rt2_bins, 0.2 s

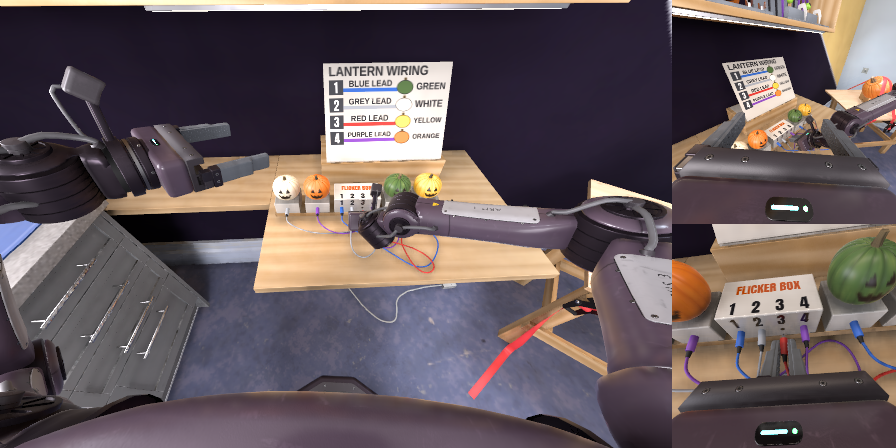R 613 -65 51, 79 5 -61, 6 -100 0, 11. L 452 170 378, 71 -67 -19, -69 -72 -3, 110. Base. Camera 133 4 567, 65 3 -76, 4 -100 0

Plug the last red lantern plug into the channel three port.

0 129 128 128 128 128 128 255 128 128 128 128 128 128 0 128 128 128
